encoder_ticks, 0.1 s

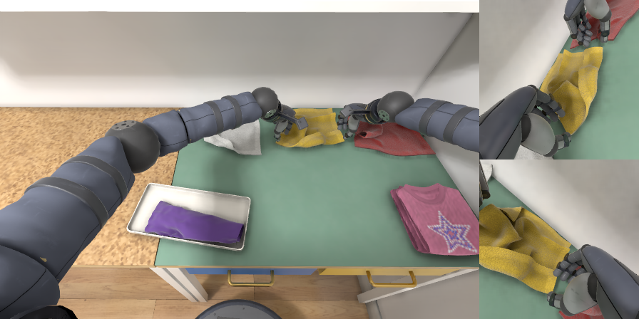R joints 84 43 -107 70 -109 32 -146, 697 -289 859, 4 0 -100, 99 15 4, 26, tips 15 26 125, 21 68 126, 4 67 125, -13 68 122, -27 70 110. L joints 70 3 -83 56 53 -47 27, 669 -85 856, 4 -2 -100, -84 55 -4, 26, tips 15 -26 124, 21 -67 125, 4 -68 125, -12 -68 122, -27 -70 109. Torso joints 698. Base. Head 5 52. Camera 126 7 1402, 61 5 -79, 9 -100 0
3000,2536,828,2846,804,2417,383,26,15,26,125,21,68,126,4,67,125,-13,68,122,-27,70,110,2846,2082,1101,2684,2653,1514,2358,26,15,-26,124,21,-67,125,4,-68,125,-12,-68,122,-27,-70,109,698,0,0,2048,2104,2639

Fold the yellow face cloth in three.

3001,2536,828,2847,804,2418,384,27,15,26,125,21,68,126,4,68,125,-13,68,122,-27,70,110,2845,2062,1074,2676,2556,1500,2523,26,15,-27,125,21,-67,126,4,-68,125,-12,-68,122,-27,-70,109,697,0,0,2048,2104,2639
